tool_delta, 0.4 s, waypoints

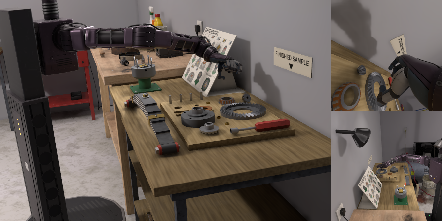R 234 387 1573, 18 87 -46, 87 -36 -33, 31, tips 12 9 91, 13 69 92, 5 37 62, -8 34 55, -18 33 50. Base. Camera 514, -2 31 95, 100 7 0

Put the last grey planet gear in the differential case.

R506512503498535535501t500500500i500500500m500500500r500500500l500501499
